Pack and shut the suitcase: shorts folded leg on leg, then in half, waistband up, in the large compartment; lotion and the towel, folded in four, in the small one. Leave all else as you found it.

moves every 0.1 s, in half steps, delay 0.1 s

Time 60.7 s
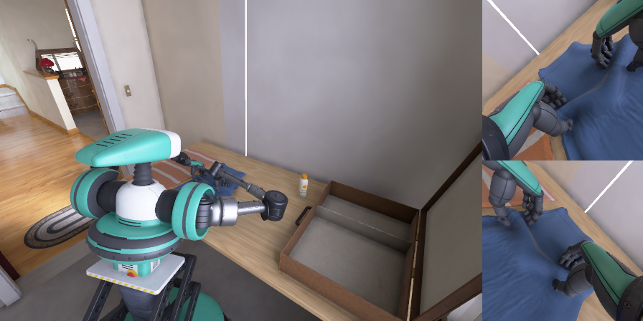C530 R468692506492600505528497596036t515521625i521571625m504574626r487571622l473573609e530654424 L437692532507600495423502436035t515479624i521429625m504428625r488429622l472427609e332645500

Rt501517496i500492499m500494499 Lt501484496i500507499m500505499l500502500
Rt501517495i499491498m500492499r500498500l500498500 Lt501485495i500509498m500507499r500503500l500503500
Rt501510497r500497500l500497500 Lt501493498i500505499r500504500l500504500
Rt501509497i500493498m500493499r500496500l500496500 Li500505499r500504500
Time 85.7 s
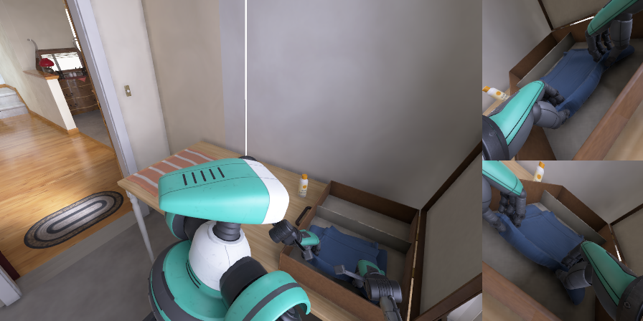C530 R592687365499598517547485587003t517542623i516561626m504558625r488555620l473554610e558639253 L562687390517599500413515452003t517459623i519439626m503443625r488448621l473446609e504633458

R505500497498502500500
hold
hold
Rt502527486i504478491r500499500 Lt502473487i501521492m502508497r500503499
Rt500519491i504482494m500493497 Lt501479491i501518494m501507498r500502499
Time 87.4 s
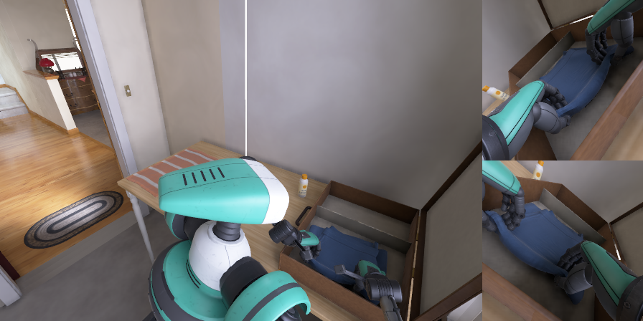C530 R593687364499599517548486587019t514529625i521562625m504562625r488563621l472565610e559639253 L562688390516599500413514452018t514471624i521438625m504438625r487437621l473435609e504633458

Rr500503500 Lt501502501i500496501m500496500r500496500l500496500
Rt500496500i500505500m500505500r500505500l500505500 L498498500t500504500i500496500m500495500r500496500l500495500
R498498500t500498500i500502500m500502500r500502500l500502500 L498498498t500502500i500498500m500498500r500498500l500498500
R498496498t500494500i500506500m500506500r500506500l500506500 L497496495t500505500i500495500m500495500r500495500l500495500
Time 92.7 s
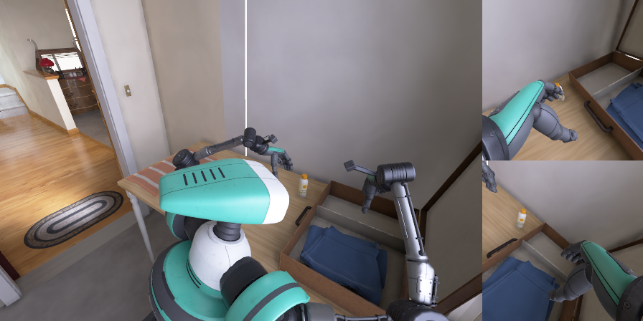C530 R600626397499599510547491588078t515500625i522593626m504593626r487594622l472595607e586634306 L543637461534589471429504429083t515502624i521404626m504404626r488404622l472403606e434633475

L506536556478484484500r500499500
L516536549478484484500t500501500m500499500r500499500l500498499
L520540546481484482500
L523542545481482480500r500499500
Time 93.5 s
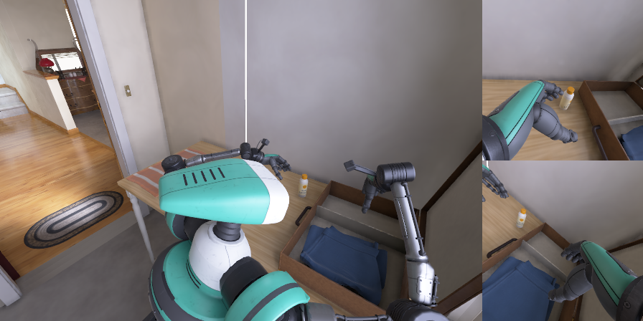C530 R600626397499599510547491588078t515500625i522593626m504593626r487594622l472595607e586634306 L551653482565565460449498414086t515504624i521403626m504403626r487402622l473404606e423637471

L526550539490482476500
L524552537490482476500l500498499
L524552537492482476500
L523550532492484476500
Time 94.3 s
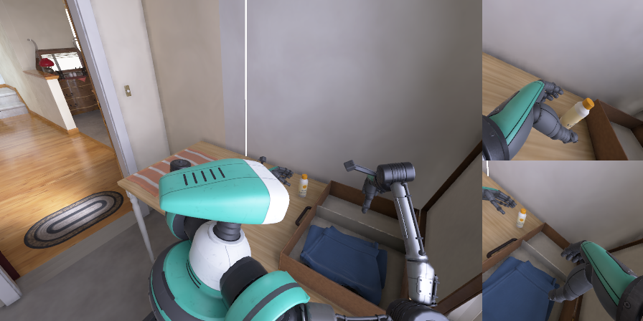C530 R600626397499599510547491588078t515500625i522593626m504593626r487594622l472595607e586634306 L561673497589536470468499405088t514505624i521402625m504402626r487401622l473403606e429644473

hold
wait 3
L500498500
L500496500
hold
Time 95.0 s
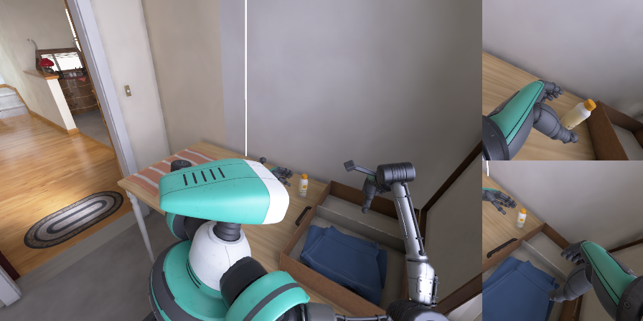C530 R600626397499599510547491588078t515500625i522593626m504593626r487594622l472595607e586634306 L561673497589535471469500405088t514505624i521402625m504402626r487401622l472403606e429644473

hold
hold
L506504499t501499500r500501500
L515508497t501497500i500502500m500502499r500502500l500499500
R500500500 L524512492t500496501i500504501m500501500r500502500
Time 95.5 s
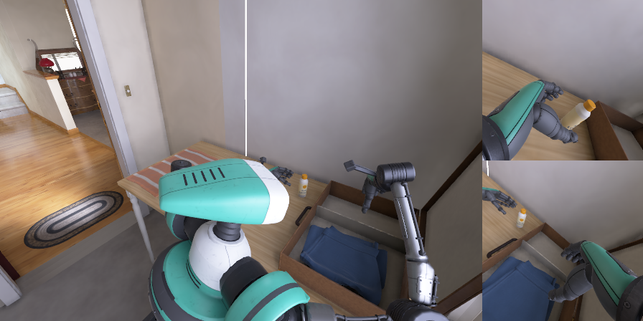C530 R600626397499599510547491588078t515500625i522593626m504593626r487594622l472595607e586634306 L562673497589535471469500405088t515505624i521402625m504402626r487401622l472403606e430644473

L530514491t500489501i500508501m500503500r500504500l500502501
L532516491t500499500i500501500m500501500l500502501
L532516489t500493500i500504500m500503500r500504500l500504502
L530514491t500503499i500500499r500502500l500501500
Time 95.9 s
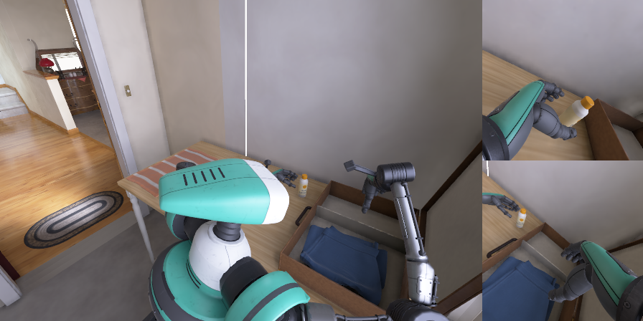C530 R600626397499599510547491588078t515500625i522593626m504593626r487594622l472595607e586634306 L568676495589535471469500405075t515497625i521408626m504404625r488405622l472404607e435648475

L528512491t500499500i500501500r500504500l500504501
L524510492t500487500i500507501m500505500l500502501
L522508492t500497500i500505500r500504500l500504502
L520506491t500499499m500505500r500504500
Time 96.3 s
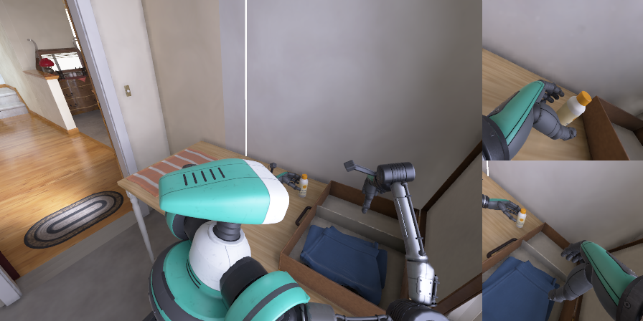C530 R600626397499599510547491588078t515500625i522593626m504593626r487594622l472595607e586634306 L574679494589535471469500405070t515494625i521410626m504407625r488410622l472408608e441652476

L517506495t500500499i500499500m500502500l500503501
L511502496t501488499i500504500m500504500r500502500
L507500497t500499500i500501500m500501500
Lt500504500m500502500
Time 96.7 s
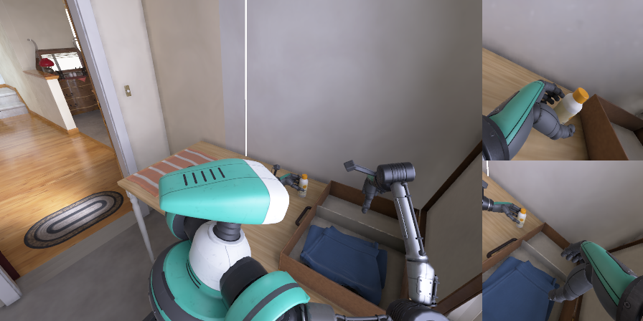C530 R600626397499599510547491588078t515500625i522593626m504593626r487594622l472595607e586634306 L578681492589535471469500405060t515488624i521414626m504412625r488413622l472412610e444653476

hold
hold
hold
Lt500498500r500503500l500503500
Lt500493500i500503500m500502500
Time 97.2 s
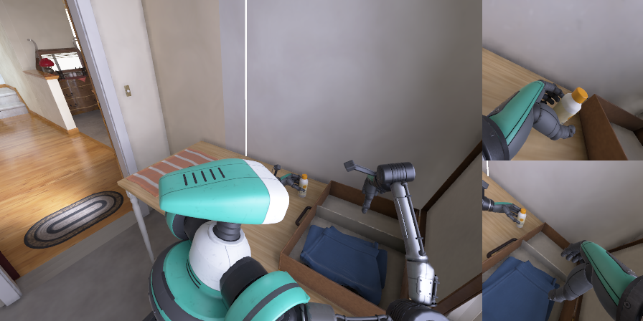C530 R600626397499599510547491588078t515500625i522593626m504593626r487594622l472595607e586634306 L578681492589535471469500405062t515492624i521415625m504414625r488414622l472412610e445654476

Lt500497500i500502500r500502500l500499499
Lt500496500i500502500r500501500l500500499
Lt500492500i500505500m500503500r500504500l500504500
Lt500498500i500504500m500505500
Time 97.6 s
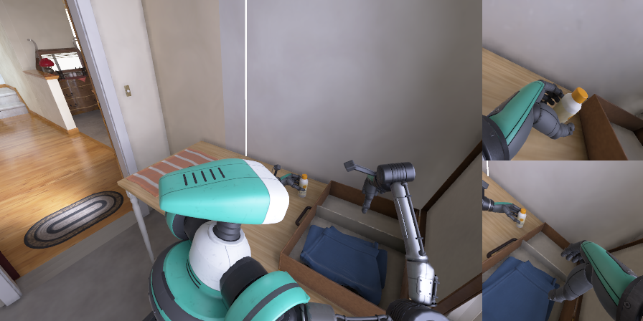C530 R600626397499599510547491588078t515500625i522593626m504593626r487594622l472595607e586634306 L578681492589535471469500405056t515487624i521417625m504416625r488416622l473414609e445654476

Lt500496500m500502500
Lt500503500m500502500
Lt500499500i500503500m500504500r500503500l500503500
Lt500497500m500502500
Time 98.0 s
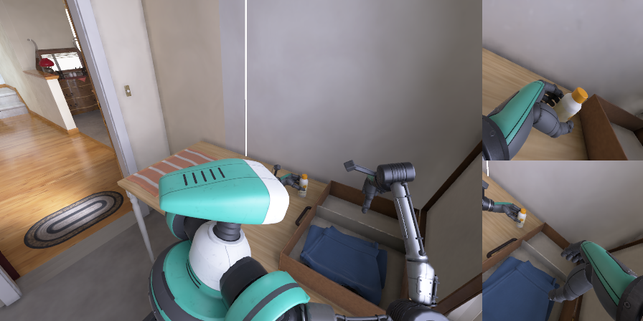C530 R600626397499599510547491588078t515500625i522593626m504593626r487594622l472595607e586634306 L578681492589535471469500405048t515484624i521421625m504420625r488420622l472418609e445654476

Lt500499500i500502500m500502500l500501500
Lt500497500i500502500m500502500r500501500l500501500
Lt500492499i500505499m500504499r500504500l500504500
Lt500498500i500504500m500504500
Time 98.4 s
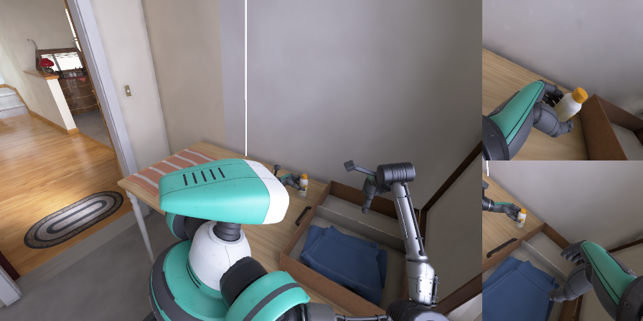C530 R600626397499599510547491588078t515500625i522593626m504593626r487594622l472595607e586634306 L578681492589535471469500405042t515481624i521424625m504423625r488423622l472421609e445654476

Lt500496500i500503500m500502500r500506500l500506500
Lt501490498i500505499m500503499
Lt501485497i500506499m500503499r500502499
Lt500489497i500504499m500502499r500502499
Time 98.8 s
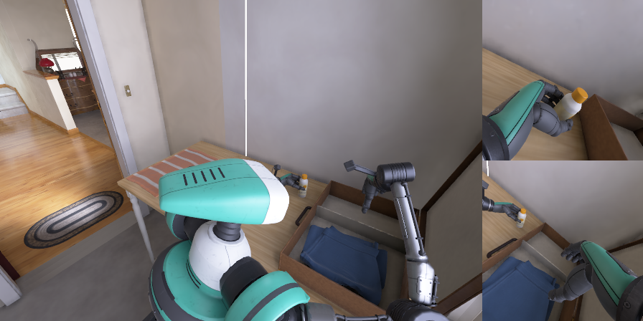C530 R600626397499599510547491588078t515500625i522593626m504593626r487594622l472595607e586634306 L578681492589535471469500405037t516478624i521427625m504426625r488427622l472427609e445654476

Lt500486497i500506499m500503499
Li500507499
Lt500485497i500509499m500505500l500502500
Lm500506499
hold
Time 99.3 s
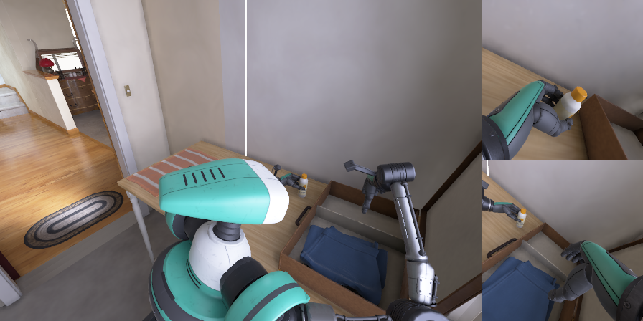C530 R600626397499599510547491588078t515500625i522593626m504593626r487594622l472595607e586634306 L578681492589535471469500405036t516477624i521427625m504426625r488427621l472428609e445654476

hold
hold
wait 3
L498486502
L496468501
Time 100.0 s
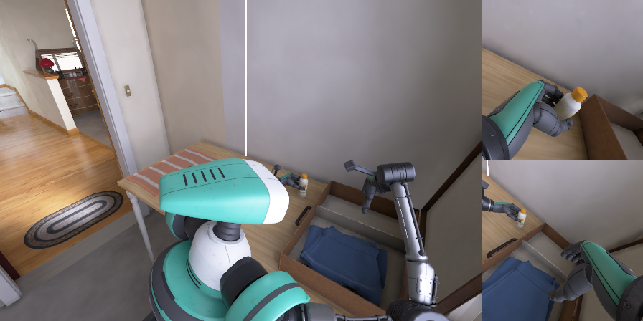C530 R600626397499599510547491588078t515500625i522593626m504593626r487594622l472595607e586634306 L578681492589535471469500405035t516477624i521428625m504426625r488427621l472429609e445654476

L496448501
L498438500e497470504
L500432500502504502500e499466504
L503434496503508505500e501462504
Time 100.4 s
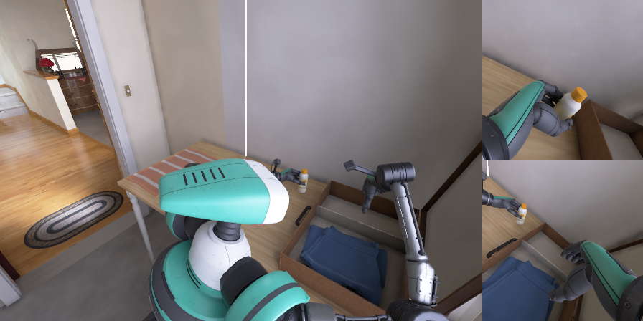C530 R600626397499599510547491588078t515500625i522593626m504593626r487594622l472595607e586634306 L578671493589535471469499405035t515477624i521428625m504426625r488427621l472429609e444649476

L507448495506516509500
L509458494512524514500
L512464492513526517500
L512468492511526516500
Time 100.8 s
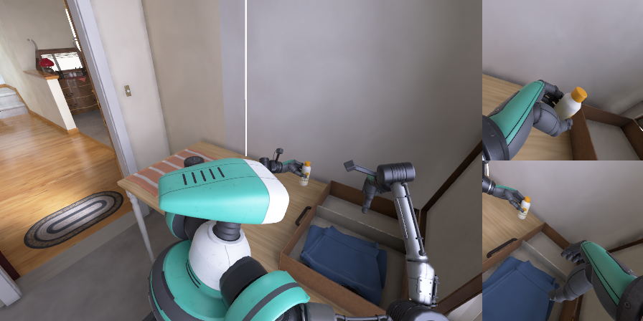C530 R600626397499599510547491588078t515500625i522593626m504593626r487594622l472595607e586634306 L579660492583543463459501409035t515477624i521428625m504426625r488427621l472429609e445641477

L512472490511526518500
L512474490513526517500
L514474488513528517500
L514476488513528517500
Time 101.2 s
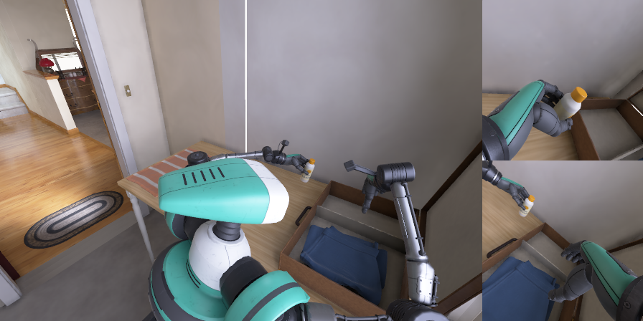C530 R600626397499599510547491588078t515500625i522593626m504593626r487594622l472595607e586634306 L581655489568556453442503419035t515477624i521428625m504426625r488427621l472429609e450636478

L515478486516526515500
L514480488516526515500
L514478488516526515500
L515480486516526515500
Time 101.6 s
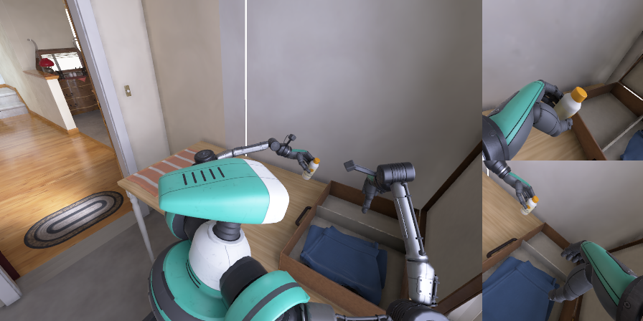C530 R600626397499599510547491588078t515500625i522593626m504593626r487594622l472595607e586634306 L584651487550569447426502433035t515477624i521428625m504426625r488427621l472429609e460634478

L517484487516524515500
L517486487516524513500
L517486485516526511500
L517488485518526511500e549474484
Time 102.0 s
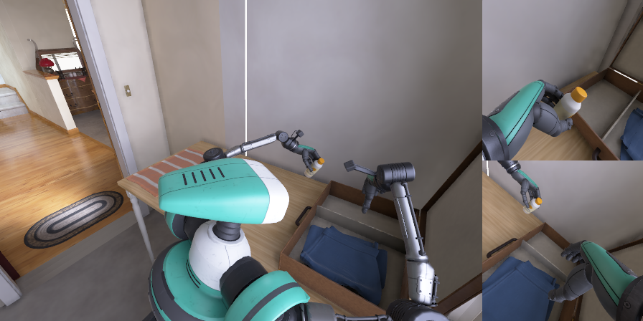C530 R600626397499599510547491588078t515500625i522593626m504593626r487594622l472595607e586634306 L587648484532579448415500448035t515477624i521428625m504426625r488427621l472429609e471631476

Re501496496 L517492483521524510500e546476482
L519494483521524508500
L519496483522524504500
L519502483522524502500
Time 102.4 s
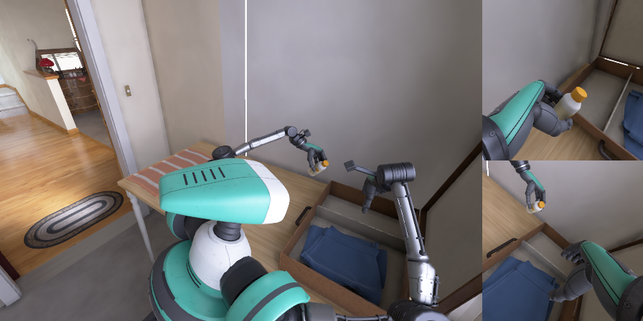C530 R601626397499599510547491588078t515500625i522593626m504593626r487594622l472595607e586634305 L590646481516588455406500465035t515477624i521428625m504426625r488427621l472429609e481627472

L522500481522524502500
L520500481524524502500
L520502479522524500500
L520502481522526500500
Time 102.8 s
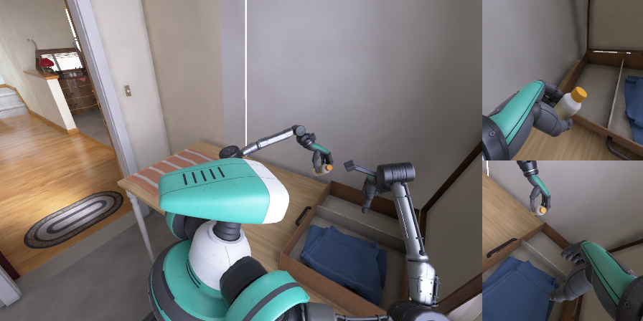C530 R600626397499599510547492588078t515500625i522593626m504593626r487594622l472595607e586634305 L594647477507595469401502484035t515477624i521428625m504426625r488427621l472429609e489625468

L520502481522526500500
L520502479522524500500
L520504479522524500500t499484497i499509498m501505499
L520504481523524498500
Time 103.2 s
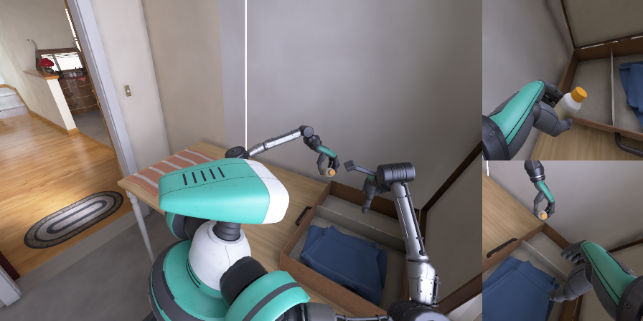C530 R600626397499599510547491588078t515500625i522593626m504593626r487594622l472595607e586634305 L599648474502599484400503503035t515477624i521428625m504426625r488427621l472429609e495624464

L520506481521524498500
L518506481520526500500
L518506481522526500500
L518506479523524498500
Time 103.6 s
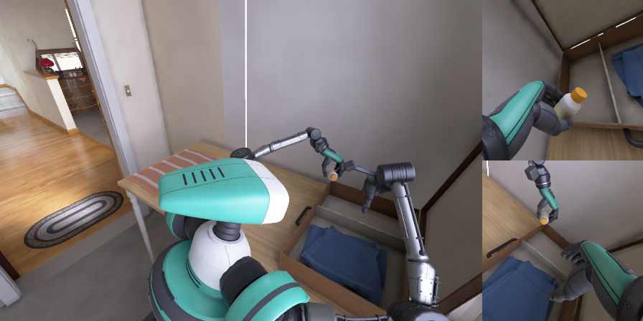C530 R600626397499599510547491588078t515500625i522593626m504593626r487594622l472595607e586634305 L603650470501600499403501523035t515477624i521428625m504426625r488427621l472429609e501624459

L518508479523524498500
L518510481522526500500
L518512481520526500500t501484496e516496480
L515516482521524498500e514498488
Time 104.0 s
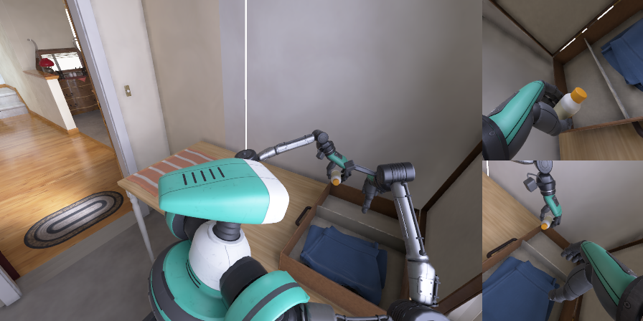C530 R600626397499599510547491588078t515500625i522593626m504593626r487594622l472595607e586634305 L607652467503599516409496541035t515477624i521428625m504426625r488427621l472429609e506624455

L513526486519524495500e502508500
L509540485517524495500
L503558492513520496500
L503558496509514495500
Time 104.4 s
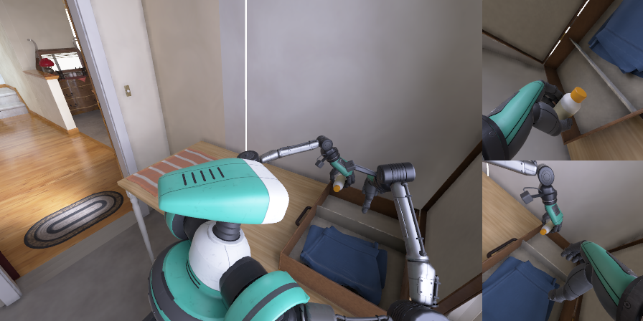C530 R600626397499599510547492588078t515500625i522593626m504593626r487594622l472595607e586634305 L610658464510595529418491556035t515477624i521428625m504426625r488427621l472429609e507625454

L498546498
L498526498502502498500
L498510500
hold
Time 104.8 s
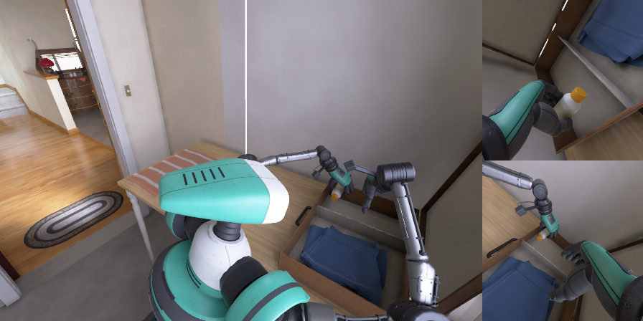C530 R600626397499599510547491588078t515500625i522593626m504593626r487594622l472595607e586634305 L611668464514594533421490561035t515477624i521428625m504426625r488427621l472429609e505630457

hold
hold
L500506498
L500516498
L500528500
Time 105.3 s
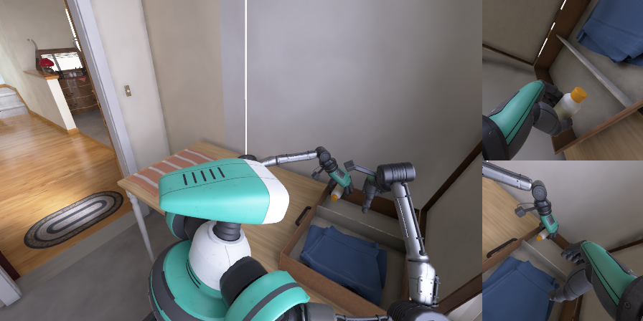C530 R600626397499599510547491588078t515500625i522593626m504593626r487594622l472595607e586634305 L611670463514594533421490561035t515477624i521428625m504426625r488427621l472429609e505631457

L500534500
L498538500
L498536500
L500536498e500510502
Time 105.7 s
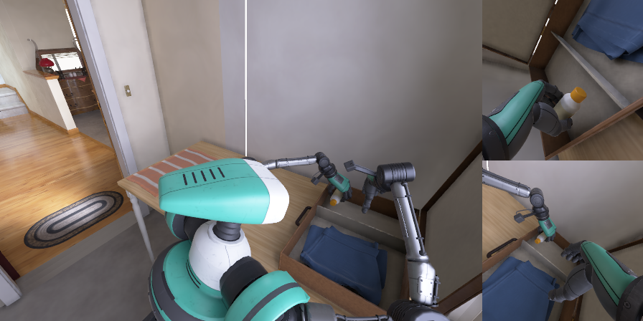C530 R600626397499599510547491588078t515500625i522593626m504593626r487594622l472595607e586634305 L611677463513594533421490561035t515477624i521428625m504426625r488427621l472429609e504634458

L500538498
L500536500
L498536500
L498526500
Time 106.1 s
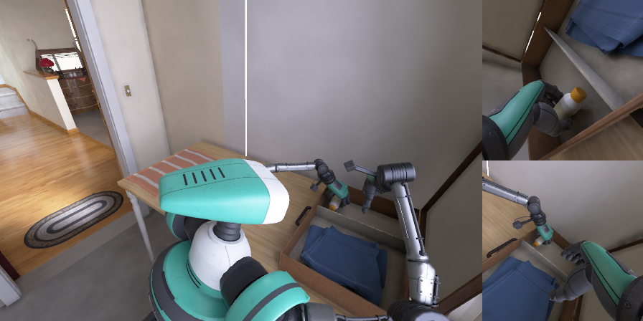C530 R600626397499599510547491588078t515500625i522593626m504593626r487594622l472595607e586634306 L611686463513593533421490561035t515477624i521428625m504426625r488427621l472429609e504638458

L498516500
hold
hold
hold
